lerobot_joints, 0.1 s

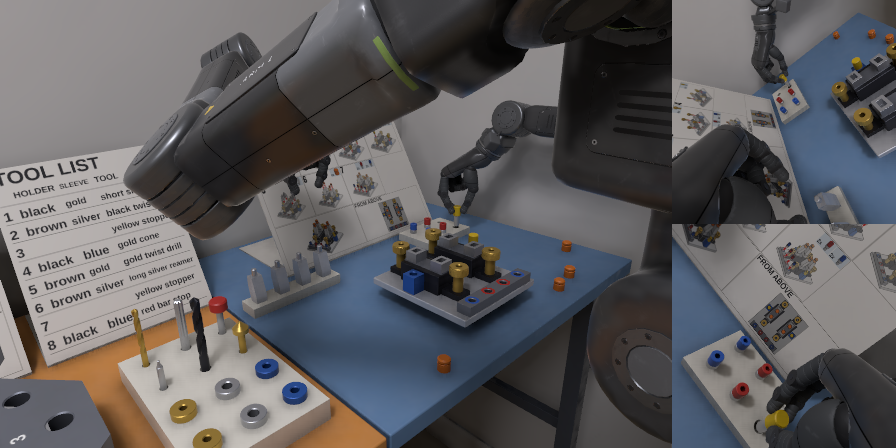R joints 44 29 -38 62 57 -55 -22, 602 -244 63, 0 0 -100, 85 53 0, 8, tips 15 34 124, 25 57 126, 6 57 125, -10 40 61, -21 40 55. L joints 54 29 -41 77 78 -81 -44, 535 143 201, 0 0 -100, -26 96 0, 21, tips 15 -22 124, 15 -72 125, 6 -43 74, -10 -40 66, -21 -39 59. Torso joints 395. Base. Camera -187 456 425, 84 -42 -36, -46 -88 -4
{"right_j1.pos": 43.7, "right_j2.pos": 29.1, "right_j3.pos": -37.8, "right_j4.pos": 62.0, "right_j5.pos": 57.3, "right_j6.pos": -54.8, "right_j7.pos": -22.0, "right_grip.pos": 9, "right_thumb_x.pos": 14.8, "right_thumb_y.pos": 33.9, "right_thumb_z.pos": 124.0, "right_index_x.pos": 24.8, "right_index_y.pos": 56.7, "right_index_z.pos": 125.7, "right_middle_x.pos": 5.9, "right_middle_y.pos": 57.3, "right_middle_z.pos": 124.8, "right_ring_x.pos": -9.5, "right_ring_y.pos": 40.2, "right_ring_z.pos": 60.6, "right_little_x.pos": -20.5, "right_little_y.pos": 39.6, "right_little_z.pos": 54.6, "left_j1.pos": 54.1, "left_j2.pos": 29.5, "left_j3.pos": -40.9, "left_j4.pos": 77.5, "left_j5.pos": 78.1, "left_j6.pos": -81.1, "left_j7.pos": -44.4, "left_grip.pos": 22, "left_thumb_x.pos": 14.9, "left_thumb_y.pos": -21.6, "left_thumb_z.pos": 124.4, "left_index_x.pos": 15.0, "left_index_y.pos": -71.9, "left_index_z.pos": 125.4, "left_middle_x.pos": 6.2, "left_middle_y.pos": -43.1, "left_middle_z.pos": 74.2, "left_ring_x.pos": -9.7, "left_ring_y.pos": -40.1, "left_ring_z.pos": 66.4, "left_little_x.pos": -21.4, "left_little_y.pos": -39.4, "left_little_z.pos": 59.4, "t1.pos": 395.3, "forward.pos": 0.0, "left.pos": 0.0, "turn_left.pos": 0.0}

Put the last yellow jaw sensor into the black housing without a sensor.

{"right_j1.pos": 43.0, "right_j2.pos": 31.0, "right_j3.pos": -38.0, "right_j4.pos": 71.1, "right_j5.pos": 54.7, "right_j6.pos": -59.0, "right_j7.pos": -14.7, "right_grip.pos": 0, "right_thumb_x.pos": 16.8, "right_thumb_y.pos": 47.7, "right_thumb_z.pos": 119.0, "right_index_x.pos": 22.6, "right_index_y.pos": 48.3, "right_index_z.pos": 122.7, "right_middle_x.pos": 5.8, "right_middle_y.pos": 50.9, "right_middle_z.pos": 122.0, "right_ring_x.pos": -10.4, "right_ring_y.pos": 40.2, "right_ring_z.pos": 58.2, "right_little_x.pos": -20.4, "right_little_y.pos": 39.7, "right_little_z.pos": 53.0, "left_j1.pos": 54.1, "left_j2.pos": 29.5, "left_j3.pos": -40.9, "left_j4.pos": 77.5, "left_j5.pos": 78.1, "left_j6.pos": -81.1, "left_j7.pos": -44.4, "left_grip.pos": 21, "left_thumb_x.pos": 15.5, "left_thumb_y.pos": -21.7, "left_thumb_z.pos": 124.4, "left_index_x.pos": 14.9, "left_index_y.pos": -71.6, "left_index_z.pos": 125.4, "left_middle_x.pos": 6.1, "left_middle_y.pos": -43.3, "left_middle_z.pos": 74.5, "left_ring_x.pos": -9.7, "left_ring_y.pos": -40.1, "left_ring_z.pos": 66.5, "left_little_x.pos": -21.3, "left_little_y.pos": -39.4, "left_little_z.pos": 59.5, "t1.pos": 395.4, "forward.pos": 0.0, "left.pos": 0.1, "turn_left.pos": 0.0}
